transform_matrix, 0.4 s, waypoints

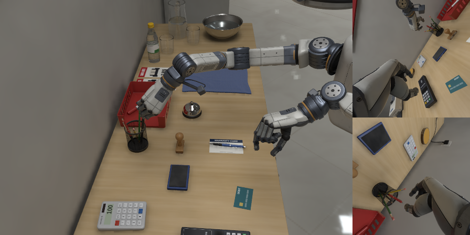R 575 -491 204, 16 -74 -66, 83 46 -31, 13, tips 15 27 125, 15 67 126, 6 44 75, -10 40 66, -22 39 60. L 453 -77 242, 47 5 -88, -59 77 -26, 19, tips 15 -23 125, 15 -70 126, 6 -44 74, -10 -40 66, -21 -39 60. Camera 1027 299 888, -46 -63 -63, -78 63 -5
right matrix: -0.531 0.832 0.159 0.575 0.496 0.457 -0.738 -0.491 -0.687 -0.313 -0.656 0.204; gripper: 0.013; thumb: 0.015 0.027 0.125; index: 0.015 0.067 0.126; middle: 0.006 0.044 0.075; ring: -0.010 0.040 0.066; little: -0.022 0.039 0.060
left matrix: -0.664 -0.585 0.466 0.453 -0.640 0.767 0.052 -0.077 -0.388 -0.263 -0.883 0.242; gripper: 0.019; thumb: 0.015 -0.023 0.125; index: 0.015 -0.070 0.126; middle: 0.006 -0.044 0.074; ring: -0.010 -0.040 0.066; little: -0.021 -0.039 0.060

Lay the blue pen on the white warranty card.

right matrix: -0.714 0.651 0.257 0.611 0.131 0.485 -0.865 -0.473 -0.687 -0.584 -0.432 0.154; middle: 0.006 0.043 0.075; little: -0.021 0.039 0.060
left matrix: -0.664 -0.585 0.466 0.453 -0.640 0.767 0.052 -0.077 -0.387 -0.264 -0.884 0.241; thumb: 0.015 -0.024 0.125; little: -0.021 -0.039 0.059
